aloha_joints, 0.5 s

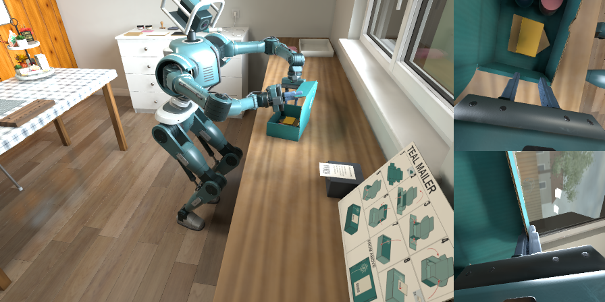R joints 84 34 -108 116 -32 -79 17, 557 -64 209, 96 19 22, -22 1 97, 2. L joints 89 37 -89 93 95 -82 -37, 495 123 83, 0 -18 -98, -100 5 -1, 39. Torso joints 277. Base. Camera 705 -1235 694, -32 76 -56, 93 37 -4
[1.546, 0.638, -1.550, 1.616, 1.652, -1.431, -0.647, 0.35, 1.464, 0.593, -1.893, 2.029, -0.552, -1.375, 0.301, 0.02, 0.277, 0.000, 0.000, 0.000]

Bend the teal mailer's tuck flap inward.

[1.536, 0.637, -1.559, 1.614, 1.645, -1.427, -0.647, 0.36, 1.729, 0.638, -1.680, 2.066, 0.502, -1.199, 0.031, 0.00, 0.276, 0.000, 0.000, 0.000]
